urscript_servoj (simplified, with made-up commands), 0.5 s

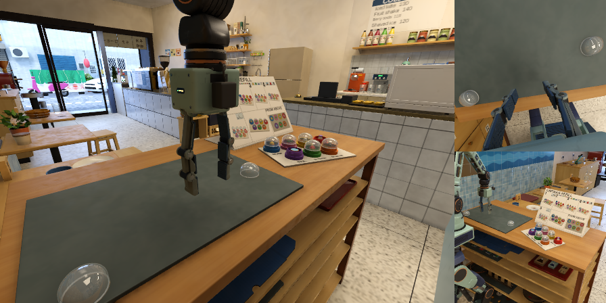R joints -19 16 -5 122 1 41 10, 410 100 98, 1 -1 -100, 7 -100 1, 66. Torso joints 345. Base. Camera 135 304 272, 69 -63 -35, -67 -74 1
servoj([-0.3369, 0.2815, -0.0842, 2.1313, 0.0226, 0.7236, 0.1714])
rq_move(134)
set_torso([0.345])
set_base([0.000, 0.000, 0.0000])

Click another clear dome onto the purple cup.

servoj([-0.5518, 0.3753, -0.0028, 1.9841, -0.0068, 0.7766, 0.2033])
